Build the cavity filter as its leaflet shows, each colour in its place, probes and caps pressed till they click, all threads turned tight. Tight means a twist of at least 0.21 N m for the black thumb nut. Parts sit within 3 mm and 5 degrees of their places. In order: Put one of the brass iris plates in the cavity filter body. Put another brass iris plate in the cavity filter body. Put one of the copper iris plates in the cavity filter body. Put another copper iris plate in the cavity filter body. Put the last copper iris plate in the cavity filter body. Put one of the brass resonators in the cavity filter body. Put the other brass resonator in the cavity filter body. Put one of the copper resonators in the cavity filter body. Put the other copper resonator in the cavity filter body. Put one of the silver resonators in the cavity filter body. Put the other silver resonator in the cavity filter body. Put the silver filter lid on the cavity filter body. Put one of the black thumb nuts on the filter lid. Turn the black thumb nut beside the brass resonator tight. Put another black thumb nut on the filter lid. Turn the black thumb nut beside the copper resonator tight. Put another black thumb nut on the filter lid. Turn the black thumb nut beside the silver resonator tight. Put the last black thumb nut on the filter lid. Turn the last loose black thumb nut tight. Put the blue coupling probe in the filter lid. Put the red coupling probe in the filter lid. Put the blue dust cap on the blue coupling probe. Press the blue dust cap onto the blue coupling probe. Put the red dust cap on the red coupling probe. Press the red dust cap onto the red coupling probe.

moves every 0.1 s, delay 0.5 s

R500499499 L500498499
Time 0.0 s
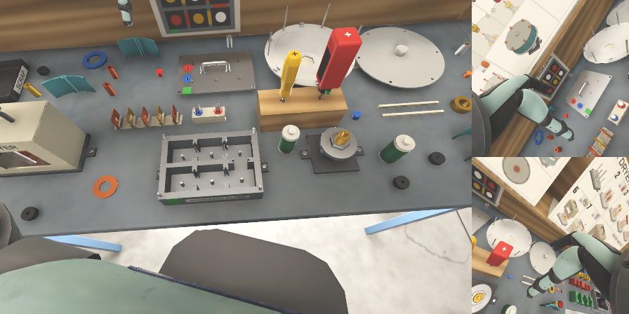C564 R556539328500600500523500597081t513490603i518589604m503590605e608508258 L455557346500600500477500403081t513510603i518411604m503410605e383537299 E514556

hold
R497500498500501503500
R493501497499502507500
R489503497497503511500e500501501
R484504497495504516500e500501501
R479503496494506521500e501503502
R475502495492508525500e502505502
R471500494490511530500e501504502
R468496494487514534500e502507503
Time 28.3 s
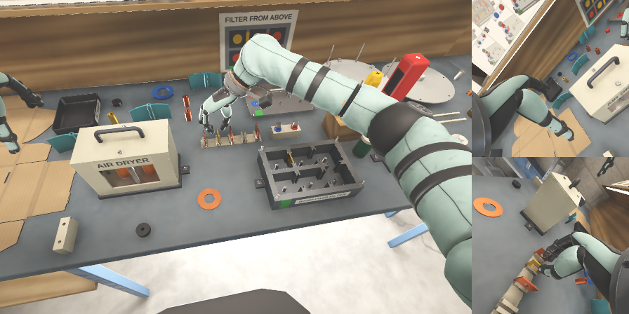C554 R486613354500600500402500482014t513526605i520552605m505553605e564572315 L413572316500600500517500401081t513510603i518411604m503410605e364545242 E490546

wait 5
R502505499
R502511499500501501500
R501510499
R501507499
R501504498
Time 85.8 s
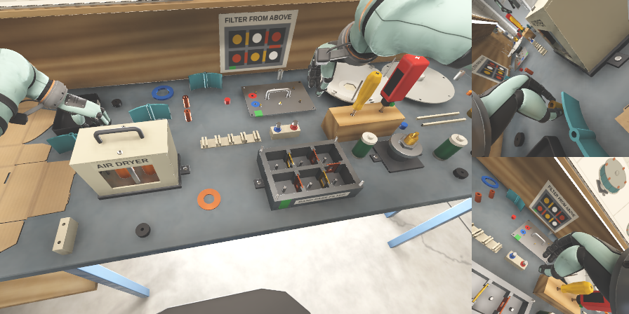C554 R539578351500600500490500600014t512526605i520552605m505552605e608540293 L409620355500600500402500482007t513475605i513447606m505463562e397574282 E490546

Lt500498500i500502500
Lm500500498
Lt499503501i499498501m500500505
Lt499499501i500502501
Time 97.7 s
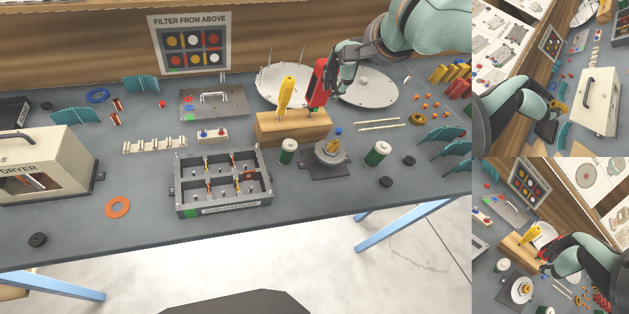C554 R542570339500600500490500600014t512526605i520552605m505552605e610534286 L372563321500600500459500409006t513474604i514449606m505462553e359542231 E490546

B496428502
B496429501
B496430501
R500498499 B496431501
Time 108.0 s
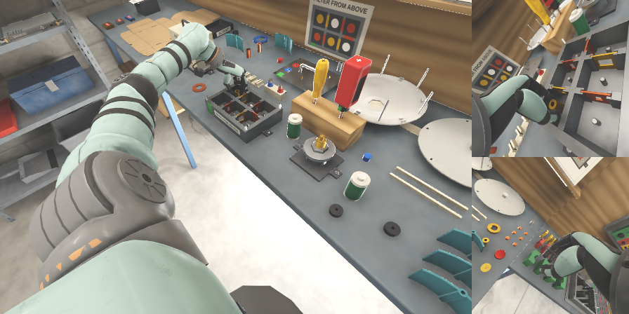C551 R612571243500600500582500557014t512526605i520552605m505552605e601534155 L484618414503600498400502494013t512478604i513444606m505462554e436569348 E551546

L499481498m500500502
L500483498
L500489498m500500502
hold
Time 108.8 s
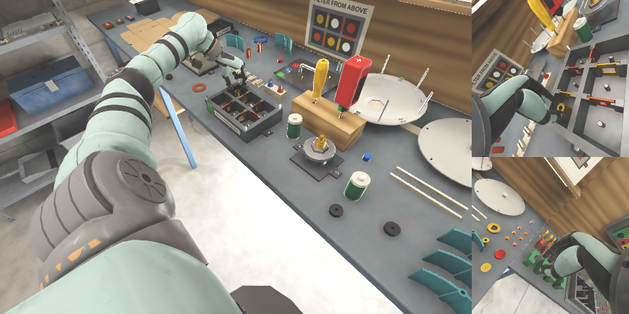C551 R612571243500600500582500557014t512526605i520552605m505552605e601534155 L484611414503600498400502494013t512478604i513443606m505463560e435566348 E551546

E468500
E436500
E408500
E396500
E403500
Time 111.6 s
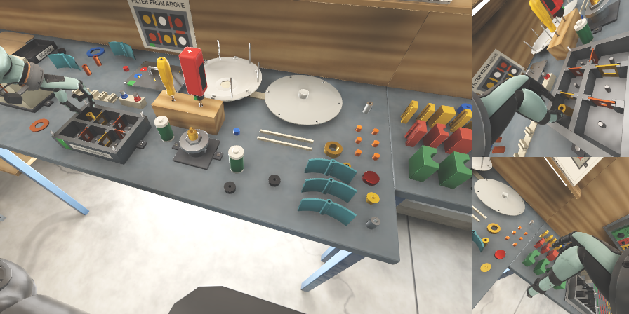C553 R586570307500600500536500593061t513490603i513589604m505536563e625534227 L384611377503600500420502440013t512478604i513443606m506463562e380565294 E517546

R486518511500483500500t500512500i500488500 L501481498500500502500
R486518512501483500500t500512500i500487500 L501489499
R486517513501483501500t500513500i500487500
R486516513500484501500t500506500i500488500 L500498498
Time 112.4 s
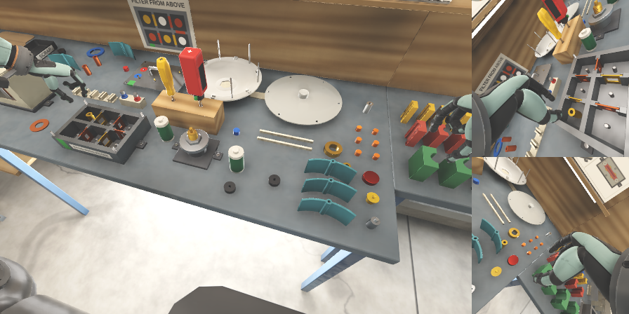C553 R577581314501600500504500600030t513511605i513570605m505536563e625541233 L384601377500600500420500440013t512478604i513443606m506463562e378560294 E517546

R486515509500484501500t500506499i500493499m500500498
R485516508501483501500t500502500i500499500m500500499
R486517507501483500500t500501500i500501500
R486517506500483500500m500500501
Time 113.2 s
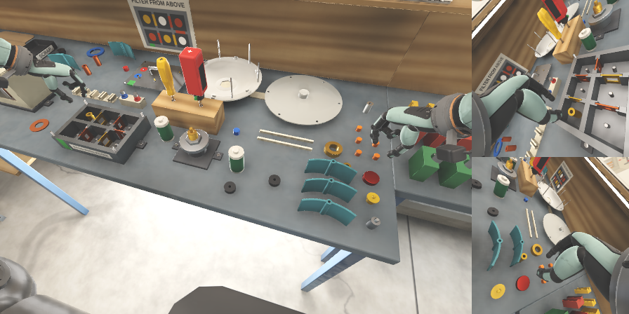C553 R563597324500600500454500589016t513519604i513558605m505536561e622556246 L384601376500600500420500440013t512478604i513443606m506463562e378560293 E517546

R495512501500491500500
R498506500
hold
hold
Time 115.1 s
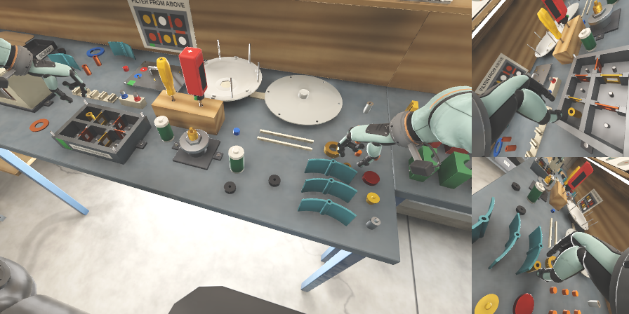C553 R556611328500600500425500567018t513518604i513560605m505536562e615569253 L384601376500600500420500440013t512478604i513443606m506463562e378560293 E517546

R501507498
R501503499
hold
hold
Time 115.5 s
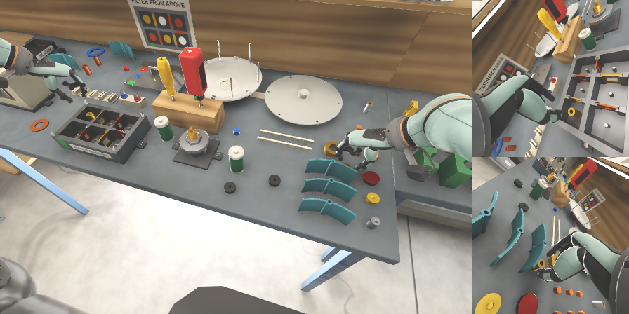C553 R556615328500600500425500566018t513518604i513560605m505536562e615571253 L384601376500600500420500440013t512478604i513443606m506463562e378560293 E517546

Rt500503500i499498500
Rt500505500i499496500
Rt500505500
Rt500505500i500495500
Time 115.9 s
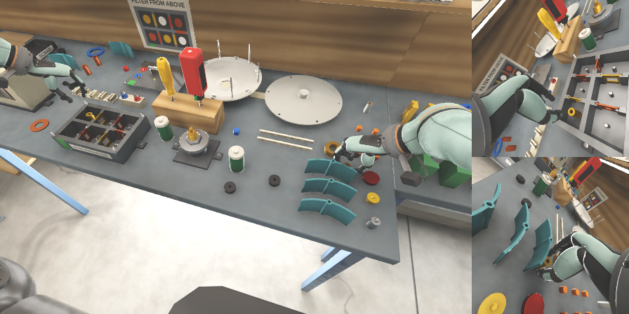C553 R556619328500600500425500566018t513518604i513560605m505536562e614573253 L384601376500600500420500440013t512478604i513443606m506463562e378560293 E517546

Rt500504500i500495500
Rt500504500i501495500
Rt500504500i501495500
Rt500499500
Rt500503499i500496499m500500499
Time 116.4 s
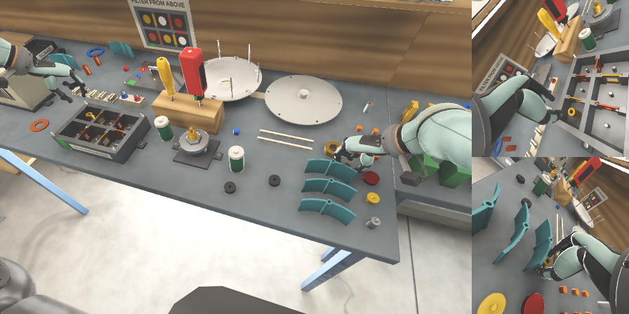C553 R556619328500600500425500566012t513522604i512557605m505536562e614573253 L384601376500600500420500440013t512478604i513443606m506463562e378560293 E517546

Rt501507498i501494498m500500497
hold
Rt501509498i501494498m500500497
Rm500500497
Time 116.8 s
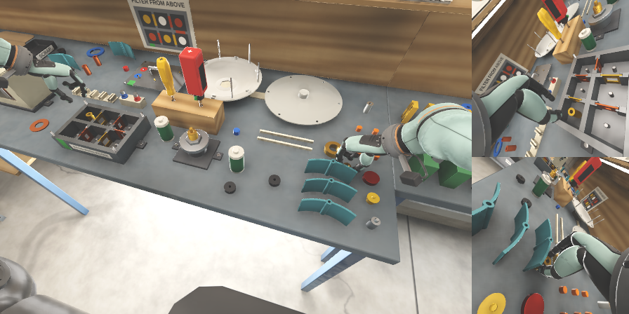C553 R556619328500600500425500566007t513526605i513553606m505536562e614573253 L384601376500600500420500440013t512478604i513443606m506463562e378560293 E517546

hold
Rt501507498m500500497
R500497498t501509498i501492498 L503497498500501500500e501496501
R500490498t501511497i501489497m500500497 L513496492500505500500
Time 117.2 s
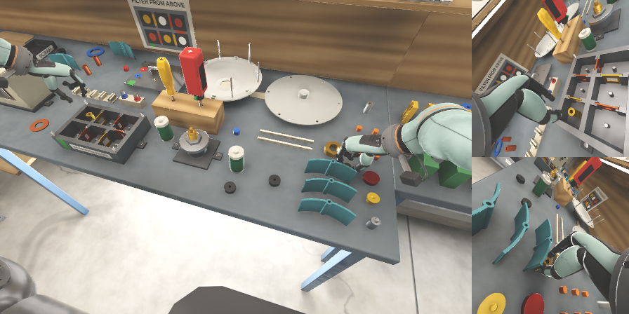C553 R556619328500600500425500566006t513526604i513551605m505537560e614573253 L384601376500600500420500440013t512478604i513443606m506463562e378560293 E517546

R501481499 L525494485501508500500
R501477499m500500498 L535492479501512500500
R501477498m500501498 L543492474500515499500
R501477498i502489496 L546492473499516499500
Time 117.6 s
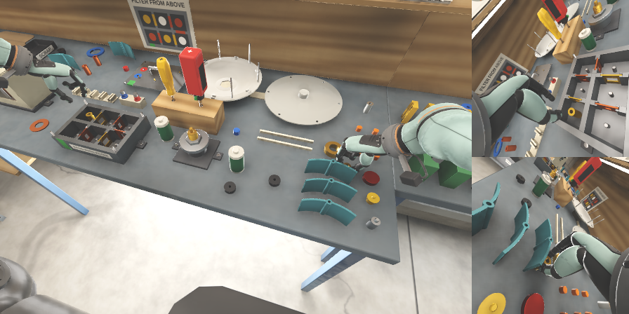C553 R556619328500600500425500566005t513527604i513552605m505537557e614573253 L384601376500600500420500440013t512478604i513443606m506463562e378560293 E517546

R501477499500499501500 L547491473499516500500
R499474500500497501500 L544492475500515500500
R495471498500494500500 L539493477500514499500
R486467495500489500500 L529494482500511499500
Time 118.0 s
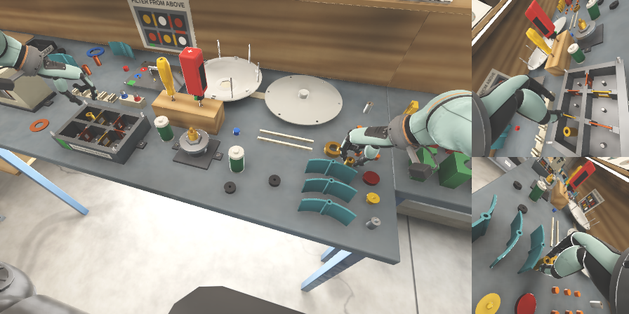C553 R556612328500600500425500566005t513527604i513552606m506537554e615570253 L396599370500600501412500452013t512478604i513443606m506463562e375557289 E517546

R476466492500485500500 L518495488500507499500
R466472489500483500500 L509497494
R459481486500482500500
R454489483500483500500
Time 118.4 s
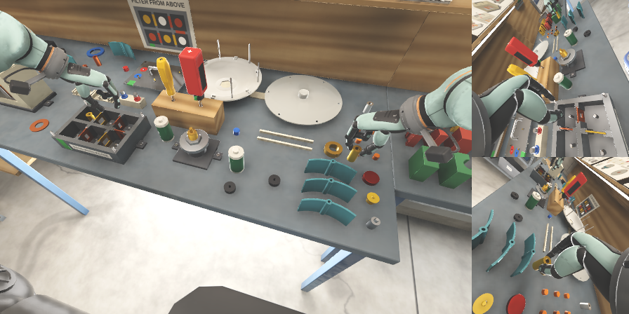C553 R555601328500600500423500563005t513527605i513551605m506538553e616564254 L415596359499600501404499474013t512478604i513443606m506463562e372555285 E517546

R452494482500484500500
R453497481500484501500
R453500481500484501500
R452502482500484501500
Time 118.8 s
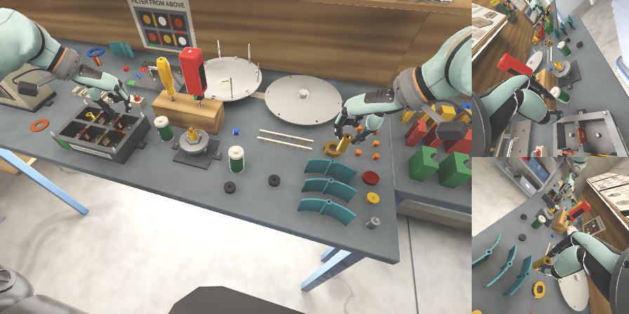C553 R543589324500600500410500544005t513527605i513551605m506538553e613558261 L422595355500600501402500482013t512478604i513443606m506463562e373555286 E517546

R452501482500484501500
R452500482500484501500
R452499482501483501500
R452498483501483501500
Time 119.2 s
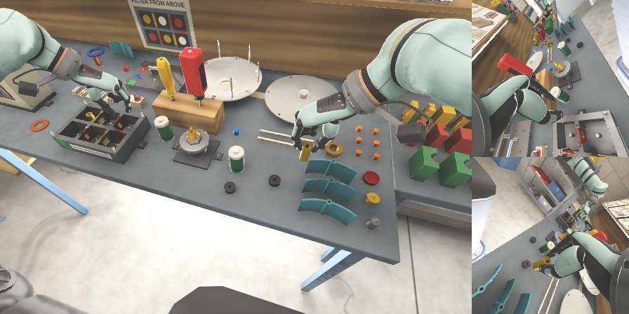C553 R522587316500600500402500519005t513527605i513551605m506538553e604558271 L422595355500600500402500482013t512478604i513443606m506463562e373555286 E517546

R452496484500483500500
R452495485500483500500
R453494486500483501500
R459494487501485501500
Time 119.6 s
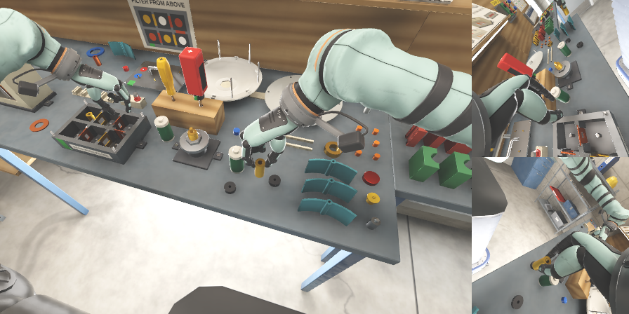C554 R499588309500600500400500494005t513527605i513551605m506538553e589559281 L422595355500600500402500482013t512478604i513443606m506463562e373555286 E517546

R467495489501489501500
R477497493500493501500
R486497495500495501500
R494498497
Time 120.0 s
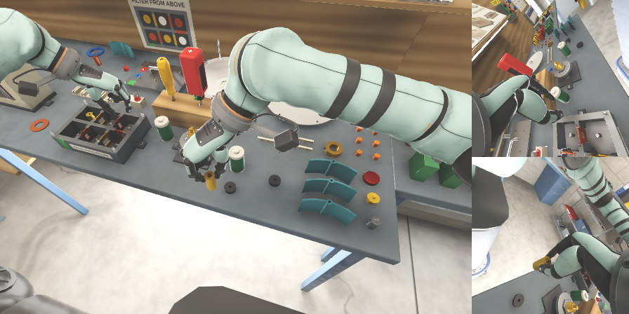C554 R478587302500600500405500467005t513527605i513551605m506538553e569558289 L422595355500600500402500482013t512478604i513443606m506463562e373555286 E517546

hold
hold
hold
B502505500
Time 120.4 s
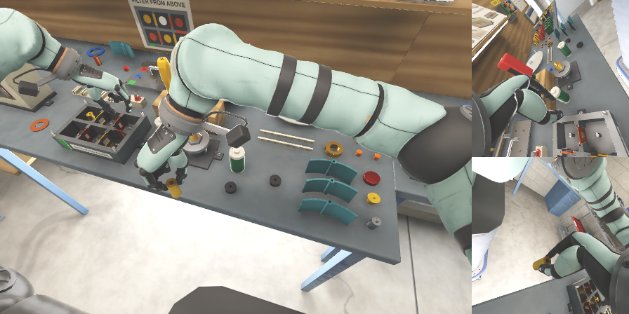C554 R464586299500600500412500453005t513527605i513551605m506538553e553557291 L423595355500600500402500482013t512478604i513443606m506463562e373555286 E517546

B505514499
R498499500 B509524499
R496500502500500499500 B513532499
R496500502 B516540498
B518548497
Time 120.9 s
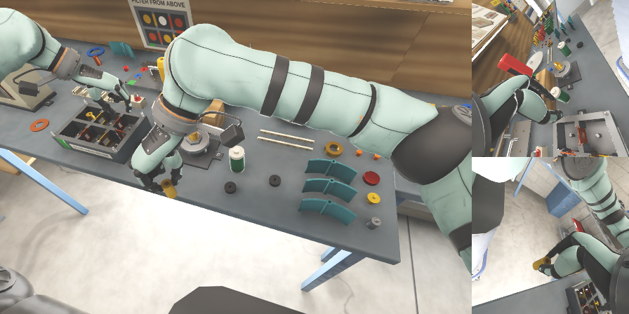C554 R463586299499600500412499452005t513527605i513551605m506538553e551557291 L422595355500600500402500482013t512478604i513443606m506463562e373555286 E517546

B520554497
B522557497
B523559497
Rt502512497 B523561497
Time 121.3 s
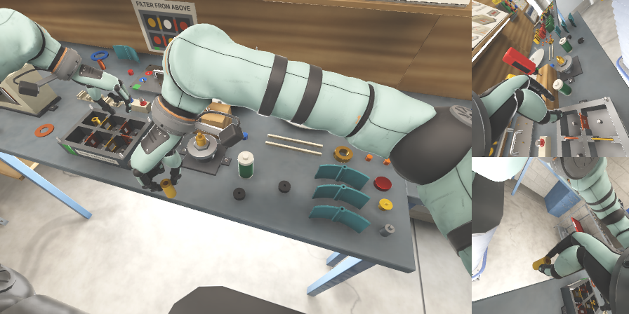C553 R462586299499600500412499452005t513527605i513551605m506538553e549557293 L422595356500600501402500482013t512478604i513443606m506463562e372555287 E517546

B523561498
L501497498 B523559498
B521555497
B519550497
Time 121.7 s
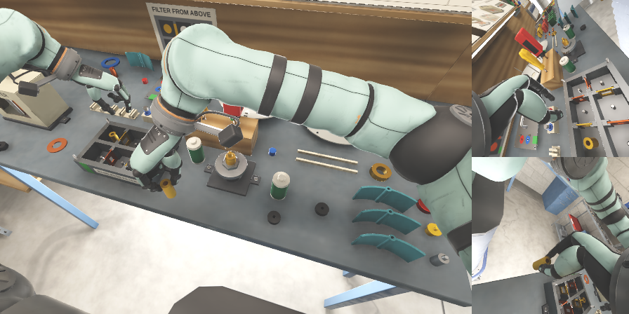C553 R463586299500600500412500452005t513527605i513551605m506538553e550557292 L422595355500600500402500482013t512478604i513443606m506463562e373555286 E517546

B517544498
B514536499
B510527499
B507518499
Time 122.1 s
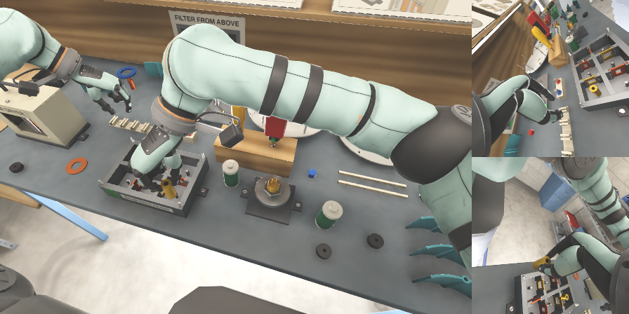C554 R463586299500600500412500452005t513527605i513551605m506538553e551556291 L423595355500600500402500482013t512478604i513443606m506463562e374555285 E517546

B503509499
hold
hold
hold
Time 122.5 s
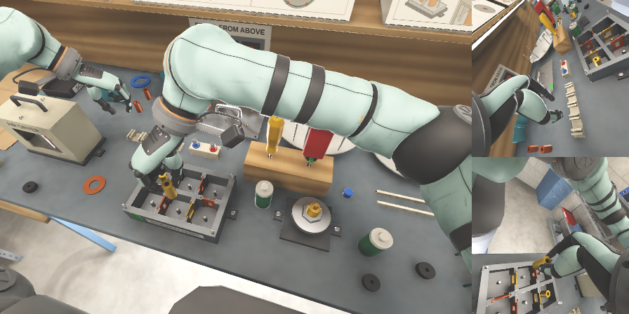C554 R464586298500600500412500452005t514527605i513551605m506538553e552556290 L423595355500600500402500482013t512478604i513443606m506463562e374554285 E517546

hold
hold
hold
hold
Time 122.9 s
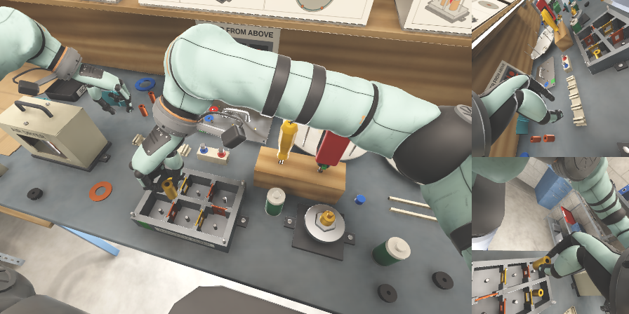C554 R464586298500600500412500452005t514527605i513551605m506538553e552556291 L423595354500600500402500482013t512478604i513443606m506463562e374554285 E517546

hold
R501512497
R500527496500500499500
R501535498501500497500
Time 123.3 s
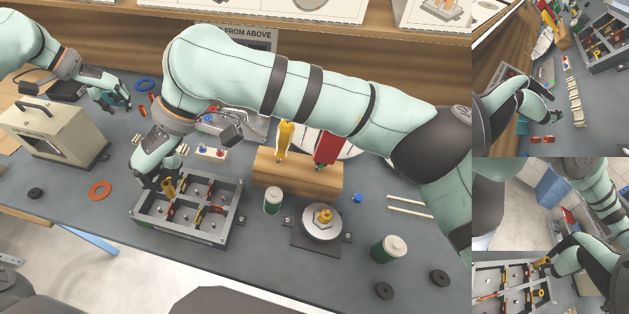C554 R463586299500600500412500452005t514527605i513551605m506538553e550556291 L422595355500600500402500482013t512478604i513443606m506463562e373555286 E517546

R502539500503500496500
R501534500501500499500
R501525500499500503500
R501517499499500503500
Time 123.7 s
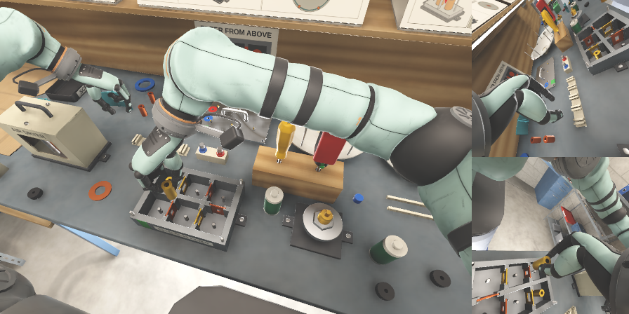C553 R463589299500600500412500452005t514527605i513551605m506538553e550558291 L422595355500600500402500482013t512478604i513443606m506463562e373554286 E517546

R501511499
R501505499
hold
hold
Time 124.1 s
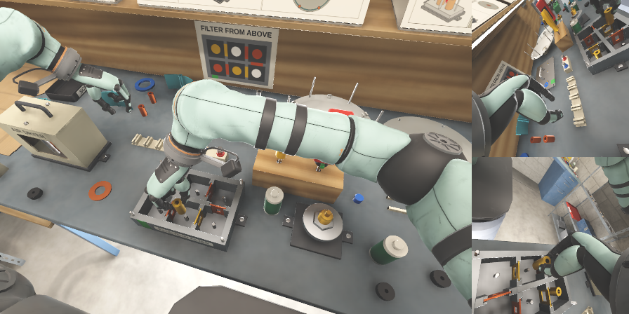C554 R463605299503600501412503452005t514527605i513551605m506538553e550567289 L423595355500600500402500482013t512478604i513443606m506463562e373555286 E517546

hold
hold
hold
hold
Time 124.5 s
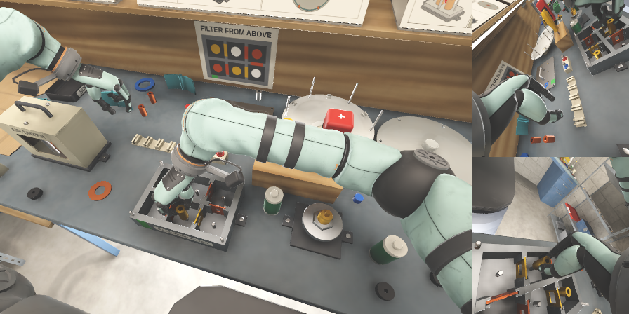C554 R463611299500600500412501452005t514527605i513551605m506538553e550572288 L422595355500600500402500482013t512478604i513443606m506463562e373554286 E517546

R500500499
R500501501499500499500
R501502501
R501503499
R501503499
R501503499
R500503498
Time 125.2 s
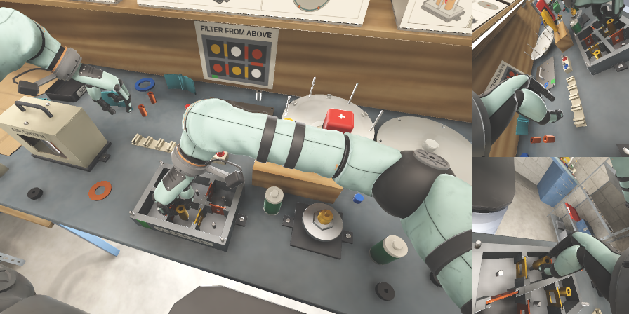C554 R463611299501600500412501452005t514527605i513551605m506538553e550573288 L422595355500600500402500482013t512478604i513443606m506463562e373555286 E517546

R500503498
R501504499
R501504499
R501503499
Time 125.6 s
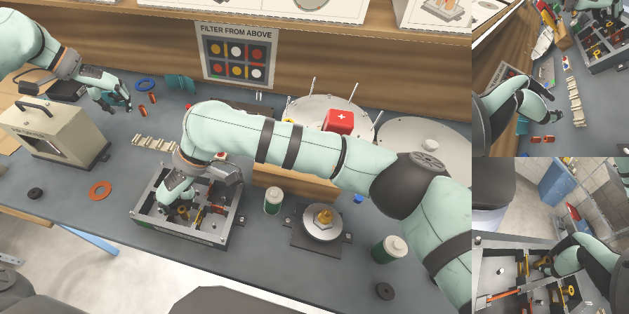C554 R463613300502600499412501452005t514527605i513551605m506538553e550573288 L422595355500600500402500482013t512478604i513443606m506463562e373555286 E517546

R501502499
R501501499
hold
R501500499
